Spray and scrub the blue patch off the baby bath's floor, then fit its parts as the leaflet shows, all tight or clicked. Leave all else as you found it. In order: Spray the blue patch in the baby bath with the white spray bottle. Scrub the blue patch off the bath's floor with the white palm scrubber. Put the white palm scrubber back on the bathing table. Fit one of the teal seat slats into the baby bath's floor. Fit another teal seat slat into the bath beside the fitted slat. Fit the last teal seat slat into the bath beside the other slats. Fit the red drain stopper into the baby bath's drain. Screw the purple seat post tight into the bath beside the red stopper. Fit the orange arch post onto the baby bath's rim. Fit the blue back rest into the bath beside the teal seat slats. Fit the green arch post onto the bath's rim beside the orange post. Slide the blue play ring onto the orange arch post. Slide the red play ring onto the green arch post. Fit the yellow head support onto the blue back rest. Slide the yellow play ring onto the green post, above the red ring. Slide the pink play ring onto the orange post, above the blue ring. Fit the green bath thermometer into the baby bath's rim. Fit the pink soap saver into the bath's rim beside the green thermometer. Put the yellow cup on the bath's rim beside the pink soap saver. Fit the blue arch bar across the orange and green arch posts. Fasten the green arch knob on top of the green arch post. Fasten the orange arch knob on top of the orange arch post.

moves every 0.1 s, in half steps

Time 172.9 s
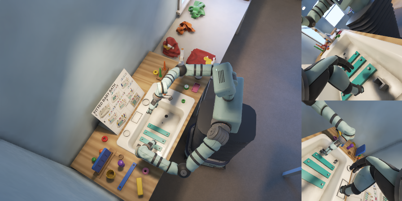C561 R481816403491599508434501425050t512508605i518571606m503571605e532804476 L477872352500600500452500412050t512492605i518429606m504429605e530836305

R505396513498510500500
R507398514498510500500
R507398516498512500500
R510400529498512498500
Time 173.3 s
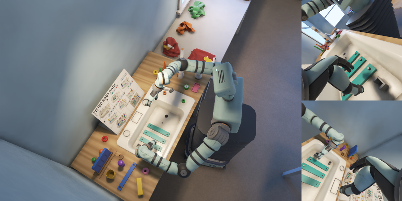C561 R482793406493599507428500431050t512508605i518571606m503571605e533787474 L477872352500600500452500412050t512492605i518429606m504429605e530836305

R515408546498512498500
R518426567498514500500
R523446585498514500500
R526468598498512500500e520492568
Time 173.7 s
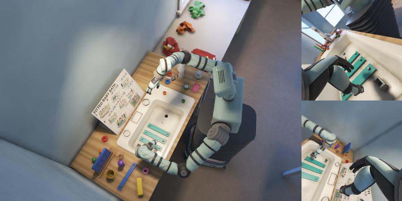C561 R485776420495600507421500438050t512508605i518571606m503571605e538776482 L477872352500600500452500412050t512492605i518429606m504429605e530836305

R529486604498512500500
R529498604498512498500
R529500602498510498500
R531502605498510498500
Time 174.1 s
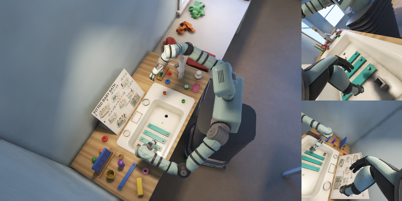C561 R491774442495600505416499446050t512508605i518571606m503571605e544777501 L477872352500600500452500412050t512492605i518429606m504429605e530836305

R531504605500510498500e541512568
R528504606500510498500e542512562
R528504606498510498500e548514561
R529504604498510498500e549512556
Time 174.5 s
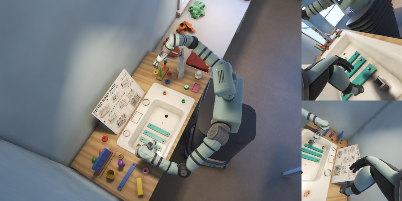C561 R497774463496600504413499452050t512508605i518571606m503571605e555780516 L477872352500600500452500412050t512492605i518429606m504429605e530837305

R529502604498512498500e553512550
R529502602500512498500e550510543
R529502602500510498500
R529502602498510498500
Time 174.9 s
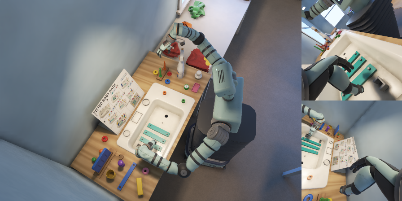C561 R503774486498600503409499459050t512508605i518571606m503571605e568783527 L477872352500600500452500412050t512492605i518429606m504429605e530836305

R529502602498510498500
R527506602500510500500
R527514602500512500500e542514523
R528528598500512498500e540524523
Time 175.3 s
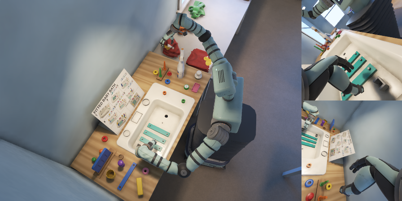C561 R509775512498600502405499468050t512508605i518571606m503571605e580785534 L477872352500600500452500412050t512492605i518429606m504429605e530836305

R527544592498512498500
R523560583498512500500
R519574572500512500500
R517572555500512498500
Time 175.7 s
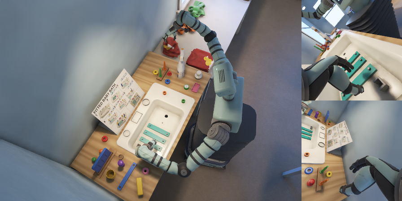C561 R514788531499600500403499476050t512508605i518571606m503571605e592793539 L477872352500600500452500412050t512492605i518429606m504429605e530836305

R512564537500508498500
R508540520500504500500
R505514505500502500500
R503502497
